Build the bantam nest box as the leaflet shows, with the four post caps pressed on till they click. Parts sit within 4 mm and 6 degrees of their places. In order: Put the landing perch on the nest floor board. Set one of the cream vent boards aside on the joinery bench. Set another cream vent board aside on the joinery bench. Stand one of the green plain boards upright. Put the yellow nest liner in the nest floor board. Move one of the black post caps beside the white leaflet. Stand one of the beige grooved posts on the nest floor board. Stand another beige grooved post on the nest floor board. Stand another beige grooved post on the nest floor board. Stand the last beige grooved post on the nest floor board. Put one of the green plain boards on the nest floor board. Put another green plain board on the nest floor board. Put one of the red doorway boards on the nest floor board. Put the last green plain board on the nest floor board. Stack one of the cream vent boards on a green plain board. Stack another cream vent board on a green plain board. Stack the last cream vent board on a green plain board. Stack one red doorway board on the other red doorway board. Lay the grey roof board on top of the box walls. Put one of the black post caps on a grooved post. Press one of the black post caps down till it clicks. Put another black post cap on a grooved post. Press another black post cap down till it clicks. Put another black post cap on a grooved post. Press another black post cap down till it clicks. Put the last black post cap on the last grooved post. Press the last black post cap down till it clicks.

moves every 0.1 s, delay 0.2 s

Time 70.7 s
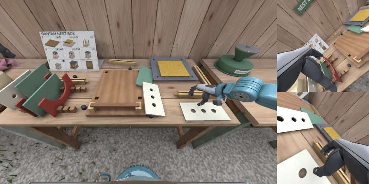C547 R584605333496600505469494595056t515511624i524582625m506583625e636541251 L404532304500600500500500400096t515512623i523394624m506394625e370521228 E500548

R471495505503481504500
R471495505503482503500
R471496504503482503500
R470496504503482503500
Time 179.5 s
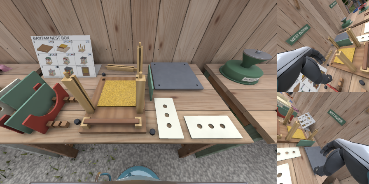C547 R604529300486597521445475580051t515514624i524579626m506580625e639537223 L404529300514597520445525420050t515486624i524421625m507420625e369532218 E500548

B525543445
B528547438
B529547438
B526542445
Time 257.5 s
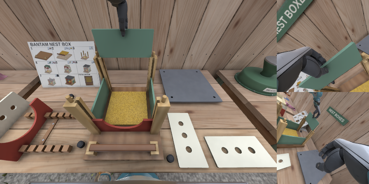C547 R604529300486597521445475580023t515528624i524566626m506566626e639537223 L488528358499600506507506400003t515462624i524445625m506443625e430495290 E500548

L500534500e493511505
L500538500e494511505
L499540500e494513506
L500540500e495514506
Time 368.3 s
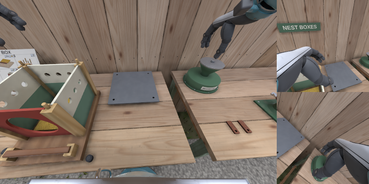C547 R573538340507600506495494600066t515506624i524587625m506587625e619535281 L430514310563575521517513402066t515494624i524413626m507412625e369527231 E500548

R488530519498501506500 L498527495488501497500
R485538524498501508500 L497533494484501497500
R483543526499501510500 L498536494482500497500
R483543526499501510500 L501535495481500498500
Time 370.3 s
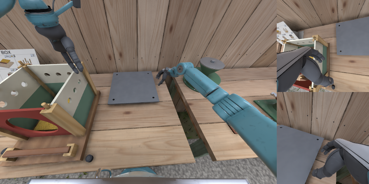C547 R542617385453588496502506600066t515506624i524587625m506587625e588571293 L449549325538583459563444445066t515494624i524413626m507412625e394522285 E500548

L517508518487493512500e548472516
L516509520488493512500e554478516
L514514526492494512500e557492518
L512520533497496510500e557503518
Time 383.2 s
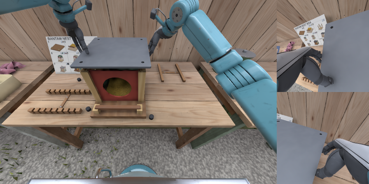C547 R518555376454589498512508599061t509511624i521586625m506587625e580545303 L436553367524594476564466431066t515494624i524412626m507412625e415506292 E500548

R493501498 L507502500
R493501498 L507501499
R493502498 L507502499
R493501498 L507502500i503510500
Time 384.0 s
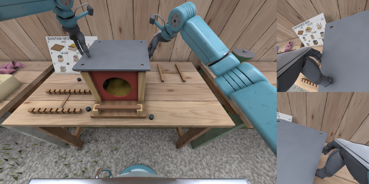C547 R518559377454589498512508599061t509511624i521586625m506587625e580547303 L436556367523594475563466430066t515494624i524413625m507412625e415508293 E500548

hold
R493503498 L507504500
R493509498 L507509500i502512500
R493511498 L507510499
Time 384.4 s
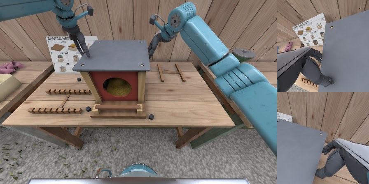C547 R518559377454589498512508599061t509511624i521586625m506587625e580547303 L436556367523594475563466430067t515494624i524412626m507412625e414508293 E500548

R493508498 L507508499
R494503498 L506504499
R496500498 L504501500
R502499498 L498499500
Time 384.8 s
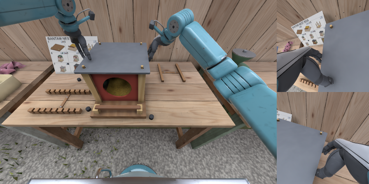C547 R518563377454589498512508599061t509511624i521586625m506587625e581550302 L436560367523594475563466430067t515494624i524412626m507412625e413509293 E500548

R508499498 L492499500
R512498498500500500500 L489499500i501508499
R513498499 L488498500500501500500i500504499
Rt501498500i500501500m500501500 L492499500i500500499
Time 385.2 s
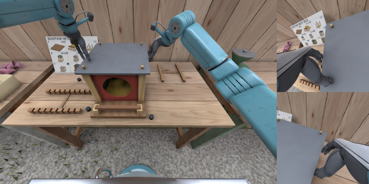C547 R520564376454589498511508599062t512509624i523586625m506587625e582551302 L434561367523594475562466429063t515494624i526419626m507412625e412510292 E500548

Li498492501
R500500500 Li498490501
hold
hold
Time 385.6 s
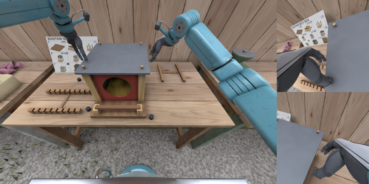C547 R523563376454589498512508599065t515507624i523587625m506587625e584551301 L431561367523594475561466429062t515494624i526421625m507412625e411510292 E500548

hold
R501489500t500501500m500499500 L500489500e505491499
R504478498500499500500 L500478498e504488495
R511467493501497500500 L498475487503504502500
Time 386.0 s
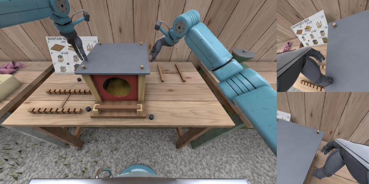C547 R523563376454589498512508599066t515506624i523587625m506587625e584551301 L431561367523594475561466429066t515494625i524413626m507412625e411510292 E500548

R519464488502496500500 L495480474506508503500t500497500i500501500m500503500
R527462482503494500500 L493486463509511505500t500492500i500507500m500508500
R533465478504492499500 L493492456510514506500t500488500i500510500m500512500
R538470476504491499500e533491486 L494497453510515506500t500495500i500506500m500503500e457499456
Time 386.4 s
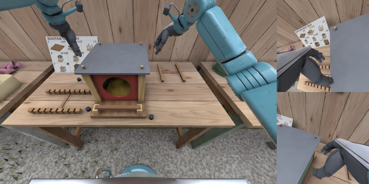C547 R529549373454589498507506600065t515507624i523587625m506587625e587545301 L429551360518596479557472422063t515492625i524414626m507414626e406505286 E500548

R540475474504490499500 L494502453510515505500t501488498i499504499m499506498e460506456
R542480471505490498500 L494513455509514505500t500501500i500503500m500503500
R542486468506490497500 L494524459508513505500t500497500i500504500m500503500
R541490467507490497500 L496538471506509504500t501483496i499512498m500509498
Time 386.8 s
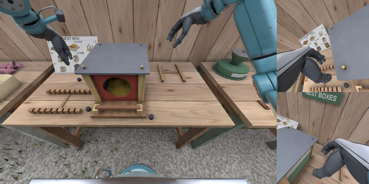C547 R545538362456590498494499600065t515507624i523587625m506587625e600542296 L426551342507599492541490409042t515480624i524423625m506423625e388504268 E500548

R541491466507490497500 L499548482503506502500t500499500i500501500m500501500
R541493465507491496500 L500554490501503501500
R540494464507491495500 L500555495501502501500
R538495462508491494500 L500555498e496527506
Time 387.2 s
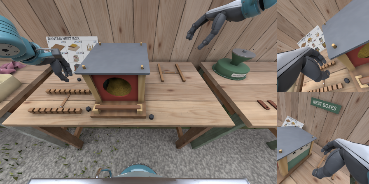C547 R562533348460591502480489597065t515507624i523587625m506587625e615544285 L424568331502600500530499404031t516474623i523429625m506428624e377515258 E500548

R537497461508491493500 L501554500
R537500460508491493500 L501554500t500501500
R536502461507491493500e515500471 L501551500e502521510
R528503468505493494500e520492452 L501540500
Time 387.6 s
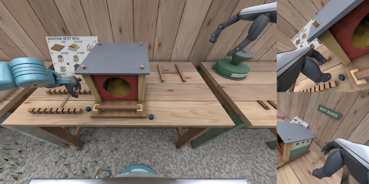C547 R579531333468594509467479592065t515507624i523587625m506587625e628545269 L425591330501600500528500404040t515480624i524426626m507426625e375526260 E500548

R519505478503495496500e518483451 L500528501
R516503480503497496500e515474447 L500520500
R513505481503496496500e510457442 L500521499
R515506479503495495500e501439429 L500521501
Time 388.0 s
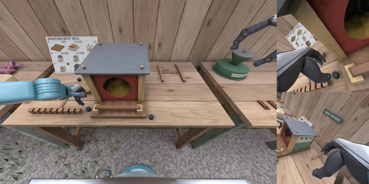C547 R590533321474596514457476587065t515507624i523587625m506587625e637543249 L425606330501600500528500404040t515481624i524425626m507426625e377532264 E500548

R522509472504495494500e493450428 L500522500
R526511467506496494500e489473439 L500519499e501512503
R522512472505496495500e490491456 L500511500e500511500
R514510482502497496500
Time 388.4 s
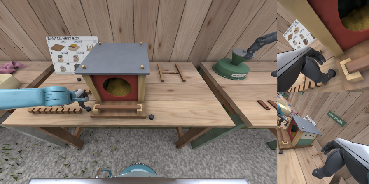C547 R598536310481597518449475582065t515507624i523587625m506587625e638523222 L425615330501600500528500404040t515481624i524425626m507426625e378535267 E500548

R507505492
R502501498500499499500
hold
R500500500
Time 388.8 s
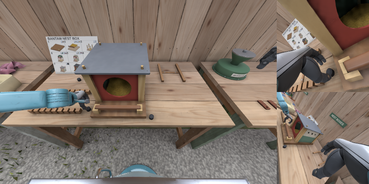C547 R603539304485597521445474579065t515507624i523587625m506587625e635520209 L425617330501600501528500404040t515481624i524425626m507426625e378537267 E500548

hold
L499505500499499500500
L497512499499498500500
L496517499
L497519499500499500500
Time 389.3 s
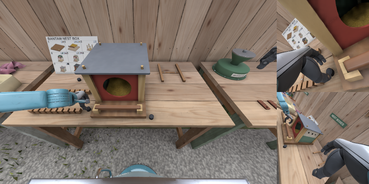C547 R603539304485597521445474579065t515507624i523587625m506587625e635520209 L424618330501600500529500404040t515481624i524425626m507426625e378537267 E500548

L499518500
L499515500
L500509500
hold
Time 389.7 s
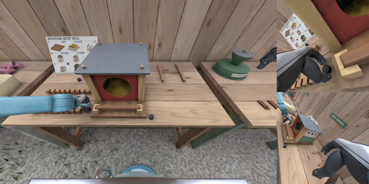C547 R603539304485597521445474579065t515507624i523587625m506587625e635520209 L423626330501600500531499405040t515481624i524425626m507426625e379541268 E500548

hold
L500500500t500499500i500502500m500501500
Lt500495500i500506500m500505500
hold
Lt500496500i500506500m500505500
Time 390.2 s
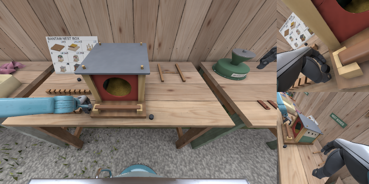C547 R603539304485597521445474579065t515507624i523587625m506587625e635520209 L423627330501600500531499405039t515481624i524427626m507426625e379542269 E500548

Lt500496500i500506500m500505500
Li500506500m500505500
Lt500496500i500506500m500505500
Lt500496500i500506500m500505500
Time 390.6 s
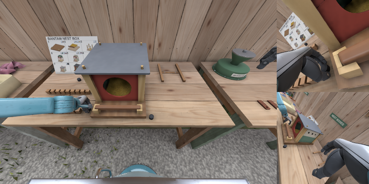C547 R603539304485597521445474579065t515507624i523587625m506587625e635520209 L423627330501600500531499405026t515475624i524435626m507433625e379542269 E500548

Lt500501500i500506500m500505500
Lt500497499i500502499m500501499
Lt501491498i499502498m500501498
Lt501486497i499503498m500502498
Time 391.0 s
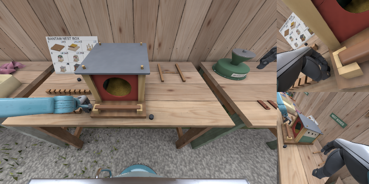C547 R603539304485597521445474579065t515507624i523587625m506587625e635520209 L423627330501600500531499405022t515476625i524440626m507438626e379542269 E500548

Lt501489498
Li499506499m499505499
hold
L500496500i499506498
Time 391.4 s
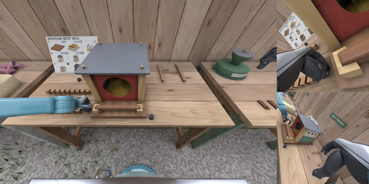C547 R603539304485597521445474579065t515507624i523587625m506587625e635520209 L423627330501600500531499405020t515472624i524438625m507436625e379542269 E500548

L500490500
L500485500
L500482500
L499482500499499501500e498491497
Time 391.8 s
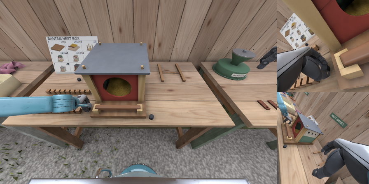C547 R603539304485597521445474579065t515507624i523587625m506587625e635520209 L423625330501600500531499405019t515473624i524439625m506437625e379541268 E500548

L500484500e498490498
L500490500500500500500e499494498
L500496500
hold
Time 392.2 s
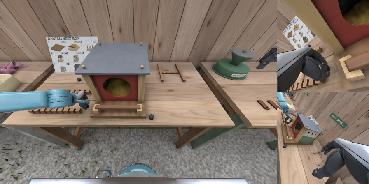C547 R603539304485597521445474579065t515507624i523587625m506587625e635520209 L423618330500600499531499405019t515473624i524439625m506437625e378538267 E500548

hold
L500490500
L500478500
L500464500
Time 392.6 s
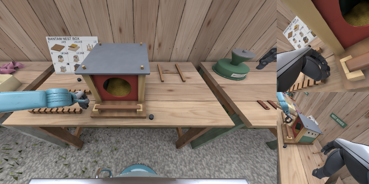C547 R603539304485597521445474579065t515507624i523587625m506587625e635520209 L423617330500600499531499405019t515473624i524439625m506437625e378538266 E500548

L500455500
L500449500e496483490
L500448500e497483492
L500447500e498484491
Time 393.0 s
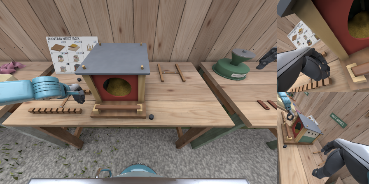C547 R603539304485597521445474579065t515507624i523587625m506587625e635520209 L423601330501600500531499405019t515473624i524439625m506437625e376534263 E500548

L500447500e500484494
L500447500e501484496
L501448501t500490497e503483499
L502448502e504482501
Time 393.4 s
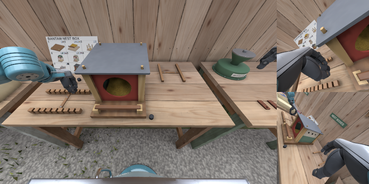C547 R603539304485597521445474579065t515507624i523587625m506587625e635520209 L423579330501600500531499405019t515473624i524439625m506437625e375526259 E500548

L503448502e507480504
L505448504
L510451508
L521465517
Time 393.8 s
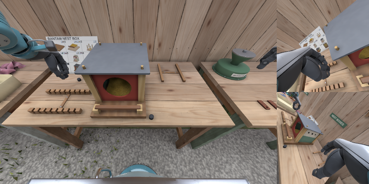C547 R603539304485597521445474579065t515507624i523587625m506587625e635520209 L424557331501600499531499405019t515472624i524439625m506437625e376519259 E500548

L531482526
L535499529500500501500e529482532
L532511526
L519518515
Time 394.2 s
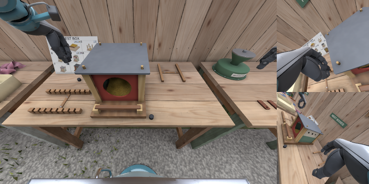C547 R603539304485597521445474579065t515507624i523587625m506587625e635520209 L434544339500600499531499405019t515472624i524439625m506437625e384510267 E500548

L506521506
L500514500
hold
hold
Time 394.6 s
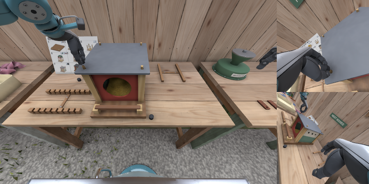C547 R603539304485597521445474579065t515507624i523587625m506587625e635520209 L441552344500600499531499405019t515472624i524439625m506437625e391509275 E500548

L500500500
hold
hold
L500502500
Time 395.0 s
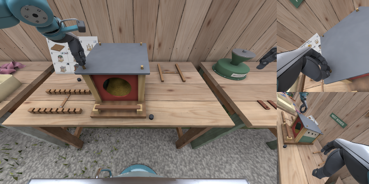C547 R603539304485597521445474579065t515507624i523587625m506587625e635520209 L441552344500600499531499405019t515472624i524439625m506437625e390509275 E500548

L500505500
L500506500
L500505500
L500504500
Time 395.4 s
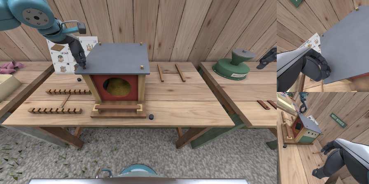C547 R603539304485597521445474579065t515507624i523587625m506587625e635520209 L441553344500600499531499405019t515472624i524439625m506437625e390510276 E500548

L500504500
hold
hold
hold
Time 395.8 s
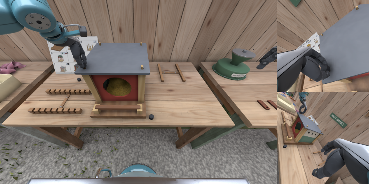C547 R603539304485597521445474579065t515507624i523587625m506587625e635520209 L440555344500600499531499405019t515472624i524439625m506437625e390511276 E500548

L500504500
L500507500t500493498i499504499m500504498
L500506500t500498500i500501500m500501500
Lt500501500i500499500m500499500
Lt500501500i500499500m500499500
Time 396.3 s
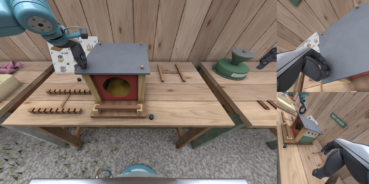C547 R603539304485597521445474579065t515507624i523587625m506587625e635520209 L441557344500600499531499405019t515473624i524439625m506437625e390511276 E500548

Lt500501500i500498500m500498500
Lt500502500i500498500m500497500
Lt500506500i500493500m500493500
Li500491500
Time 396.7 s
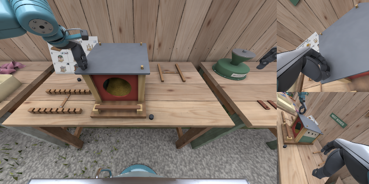C547 R603539304485597521445474579065t515507624i523587625m506587625e635520209 L441557344500600499531499405023t515474624i524437626m506435625e390512276 E500548

Lt501502500
hold
L500499500
L500490500
